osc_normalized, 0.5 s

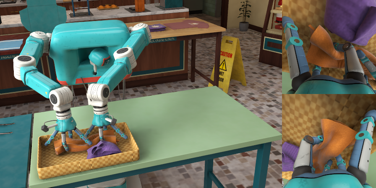R 621 -140 785, 11 2 -99, -96 25 -10, 22, tips 0 -22 123, 94 0 111, 0 13 123, -91 0 113. L 606 7 782, 11 1 -99, 96 -26 10, 18, tips 0 18 123, 94 0 111, 0 -13 123, -93 0 112. Base. Camera 1767 -10 1487, -91 14 -40, 17 98 -4

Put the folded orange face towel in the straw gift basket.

[0.002, -0.004, 0.012, 0.000, 0.000, 0.000, 0.05, 0.000, -0.104, 0.001, 0.006, 0.000, -0.006, 0.000, 0.158, 0.006, -0.011, 0.000, -0.007, -0.002, -0.002, 0.011, 0.000, 0.000, 0.000, 0.07, 0.000, 0.132, 0.003, 0.005, 0.000, -0.006, 0.000, -0.163, 0.007, 0.000, 0.000, 0.000, 0.000, 0.000, 0.000]
